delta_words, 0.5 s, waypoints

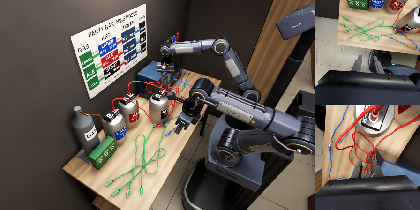R 59 744 1057, 1 100 0, -100 1 8, 31. L 96 596 503, -23 97 12, 47 0 89, 31. Base. Camera 1759, 0 68 73, 100 -1 0

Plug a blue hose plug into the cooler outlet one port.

R down 7 tipaway 0 L away 1 tipaway 0 B500500500
